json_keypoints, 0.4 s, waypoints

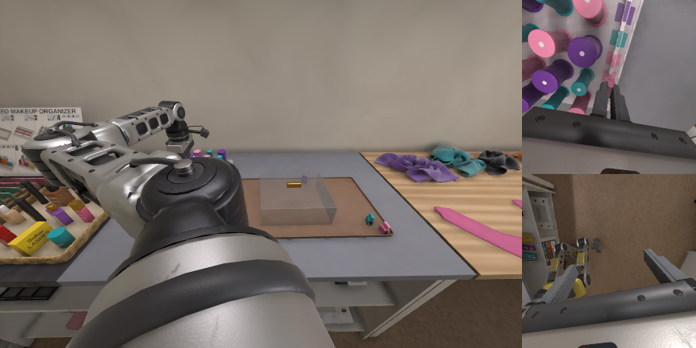R 281 -412 1223, 0 0 -100, 0 -100 0, 110. L -16 689 909, 0 0 -100, -31 -95 0, 7. Base. Head 71 36. Camera 68 83 1274, 26 77 -58, 95 -32 0
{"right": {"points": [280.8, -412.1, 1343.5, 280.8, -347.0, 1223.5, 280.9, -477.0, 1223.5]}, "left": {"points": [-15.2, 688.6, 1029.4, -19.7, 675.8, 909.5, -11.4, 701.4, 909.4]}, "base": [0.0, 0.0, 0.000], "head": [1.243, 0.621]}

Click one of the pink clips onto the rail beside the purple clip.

{"right": {"points": [280.8, -412.3, 1343.3, 280.8, -347.3, 1223.4, 280.9, -477.3, 1223.3]}, "left": {"points": [-15.4, 688.3, 1004.6, -18.8, 679.1, 884.6, -12.7, 698.1, 884.6]}, "base": [0.1, -0.1, 0.000]}
